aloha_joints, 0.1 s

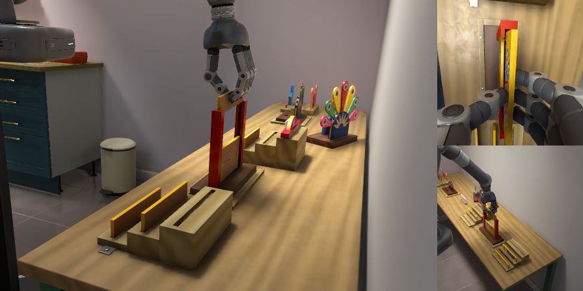R joints -28 33 -35 114 26 39 -17, 597 -11 251, 17 0 -99, 90 -40 15, 2, tips 0 -14 176, 30 11 178, 0 11 178, -30 11 178. Torso joints 863. Base. Camera 527 -975 386, 5 96 -28, 100 -3 6
[-0.486, 0.581, -0.617, 1.985, 0.454, 0.676, -0.301, 0.01, 0.000, -0.014, 0.176, 0.030, 0.011, 0.178, 0.000, 0.011, 0.178, -0.030, 0.011, 0.178, 0.863, 0.000, 0.000, 0.000]

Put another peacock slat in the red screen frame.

[-0.513, 0.618, -0.630, 1.973, 0.436, 0.670, -0.265, 0.00, 0.000, 0.008, 0.164, 0.030, -0.002, 0.173, 0.000, 0.000, 0.173, -0.030, 0.001, 0.173, 0.863, 0.000, 0.000, 0.001]
